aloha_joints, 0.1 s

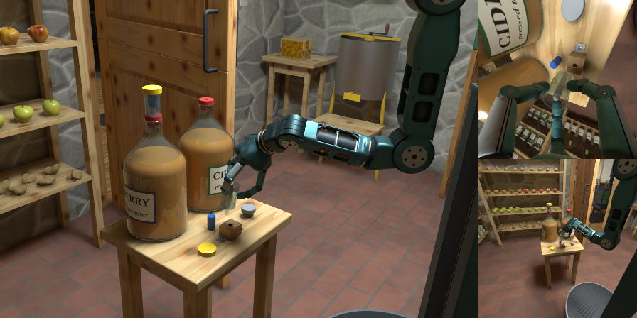R joints -4 -7 110 -40 -58 -105, 480 -29 137, 48 5 -88, -52 82 -24, 34, tips 0 -24 151, 23 13 151, -22 13 151. Torso joints 627. Base. Camera 298 989 656, 15 -91 -39, -98 -17 3
[-0.072, -0.130, 1.925, -0.691, -1.009, -1.824, 0.23, 0.000, -0.024, 0.151, 0.023, 0.013, 0.151, -0.022, 0.013, 0.151, 0.627, 0.000, 0.000, 0.000]

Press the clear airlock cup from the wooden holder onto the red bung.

[-0.056, -0.060, 2.051, -0.666, -1.176, -1.948, 0.13, 0.000, 0.001, 0.138, -0.007, -0.005, 0.132, 0.009, -0.005, 0.131, 0.627, 0.000, 0.000, 0.000]
